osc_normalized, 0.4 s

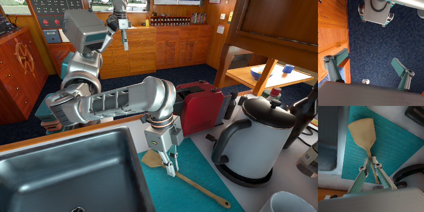R 465 -869 1029, 16 -22 -96, 77 64 -2, 10. L 419 -7 1200, 0 0 -100, 0 100 0, 144. Camera 336 -1112 1473, 24 78 -58, 96 -28 3

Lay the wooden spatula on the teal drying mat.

[-0.006, -0.005, -0.011, 0.000, 0.000, 0.000, 1.00, 0.000, 0.000, 0.000, 0.000, 0.000, 0.000, -1.00]
